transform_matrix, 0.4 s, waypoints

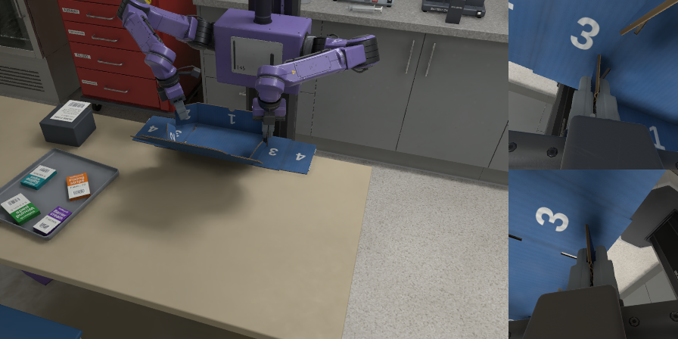R 493 -138 896, -11 19 -98, -78 -63 -3, 7. L 508 156 898, -19 -7 -98, 30 -95 1, 7. Base. Camera 1616 462 1716, -73 -23 -64, -30 95 0
right matrix: 0.617 -0.779 -0.115 0.493 -0.756 -0.627 0.190 -0.138 -0.220 -0.030 -0.975 0.896; gripper: 0.007
left matrix: 0.934 0.301 -0.193 0.508 0.292 -0.954 -0.073 0.156 -0.206 0.012 -0.979 0.898; gripper: 0.007
base: 0.000 0.000 0.000

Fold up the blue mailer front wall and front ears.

right matrix: 0.876 -0.447 -0.182 0.505 -0.434 -0.894 0.108 -0.121 -0.211 -0.016 -0.977 0.896; gripper: 0.006
left matrix: 0.877 -0.445 -0.182 0.504 -0.432 -0.895 0.110 0.120 -0.212 -0.018 -0.977 0.896
